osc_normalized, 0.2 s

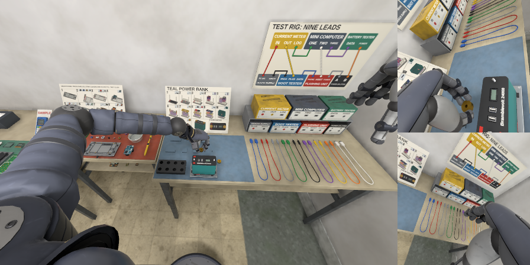R 444 -193 559, 0 0 -100, 100 0 0, 96, tips 15 -12 123, 21 106 124, 4 106 125, -13 107 122, -28 104 102. L 569 176 147, 0 0 -100, -80 60 0, 14, tips 15 -31 124, 24 -60 126, 6 -61 125, -10 -43 56, -22 -42 51. Base. Camera 126 28 740, 66 24 -71, 34 -94 0

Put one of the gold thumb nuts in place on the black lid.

[0.000, 0.000, 0.000, 0.000, 0.000, 0.000, -1.00, 0.000, 0.000, 0.000, 0.000, 0.000, 0.000, 0.000, 0.000, 0.000, 0.000, 0.000, 0.000, 0.000, 0.000, 0.000, -0.048, 0.022, 0.024, 0.002, -0.001, 0.209, 1.00, 0.000, 0.019, 0.009, 0.000, -0.008, 0.005, 0.000, -0.008, 0.002, 0.000, 0.000, 0.000, 0.000, 0.000, 0.000, 0.000, 0.000, 0.000]
